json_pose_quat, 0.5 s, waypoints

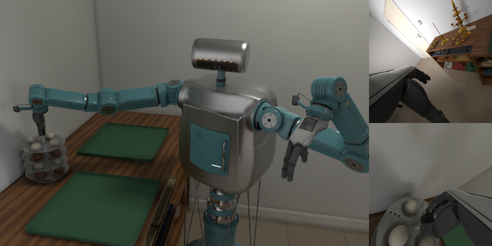R 517 -649 229, 1 0 -100, -49 -87 0, 28, tips 15 24 124, 22 67 125, 4 67 126. L 358 440 402, 0 0 -100, -100 0 0, 96, tips 15 12 123, 21 -106 124, 4 -106 125. Base. Camera 1150 709 841, -71 -59 -38, -65 76 2
{"right": {"position": [0.517, -0.649, 0.229], "rotation": [0.000, -0.967, 0.255, -0.003], "gripper": 0.028, "thumb": [0.015, 0.024, 0.124], "index": [0.022, 0.067, 0.125], "middle": [0.004, 0.067, 0.126]}, "left": {"position": [0.358, 0.440, 0.402], "rotation": [0.000, 0.707, -0.707, 0.000], "gripper": 0.096, "thumb": [0.015, 0.012, 0.123], "index": [0.021, -0.106, 0.124], "middle": [0.004, -0.106, 0.125]}, "base": [0.000, 0.000, 0.000]}

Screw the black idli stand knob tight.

{"right": {"position": [0.517, -0.648, 0.229], "rotation": [0.001, -0.993, 0.119, -0.002], "gripper": 0.029, "middle": [0.004, 0.069, 0.125]}}
